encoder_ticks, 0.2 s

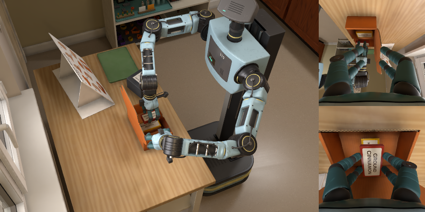R joints 93 11 -100 83 94 -78 -20, 472 24 111, 0 5 -100, -1 100 5, 44, tips 18 -29 130, 19 31 131, -19 31 131, -19 -30 131. L joints 59 50 -37 78 107 -96 -155, 533 233 238, 0 -71 -70, 100 0 0, 35, tips 19 26 131, 19 -26 131, -19 -26 131, -19 26 131. Torso joints 665. Base. Camera 868 1011 1477, -26 -58 -77, -92 39 1
3101,2177,907,2991,3123,1164,1824,44,18,-29,130,19,31,131,-19,31,131,-19,-30,131,2714,2613,1632,2940,3265,960,286,35,19,26,131,19,-26,131,-19,-26,131,-19,26,131,665,0,0,2048

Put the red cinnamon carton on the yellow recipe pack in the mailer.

3067,2164,890,2958,3101,1189,1803,29,18,-20,129,19,16,128,-19,17,128,-19,-16,128,2715,2612,1632,2939,3264,960,286,35,19,26,131,19,-26,131,-19,-26,131,-19,26,131,665,0,0,2048
